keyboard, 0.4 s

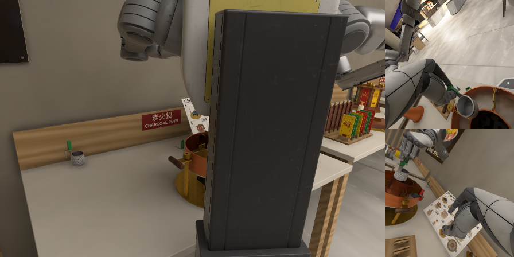R 437 256 1184, -42 90 8, -89 -43 16, 21, tips 14 25 134, 16 78 136, 7 47 80, -11 43 72. L 230 239 950, -1 100 0, -99 -1 15, 1, tips 16 -37 133, 17 -60 135, 7 -49 68, -11 -47 60. Base. Camera 577, 1 34 94, 100 -3 0

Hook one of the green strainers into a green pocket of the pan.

R> x1 L> d26 f32 s17 e1 x1
